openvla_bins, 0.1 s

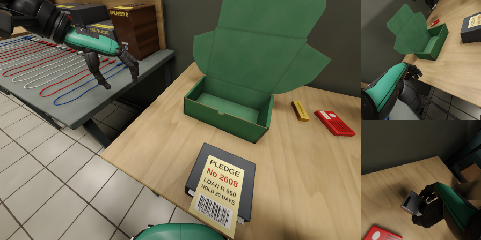R 635 -42 312, 0 65 76, 99 9 -7, 52, tips 16 13 124, 21 80 125, 4 81 125, -12 80 122, -27 77 109. L -174 -113 350, 7 60 80, -93 34 -17, 62, tips 15 -8 125, 21 -85 125, 4 -85 125, -12 -86 121, -27 -88 110. Base. Head 0 30. Camera 334, 0 -65 -76

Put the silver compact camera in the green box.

112 132 121 128 121 120 99 128 128 128 128 128 128 128 128 128 128 128 128 128 128 128 128 128 128 128 128 128 165 128 128 128 128 128 128 128 128 128 128 128 128 128 128 128 128 128 128 128 128
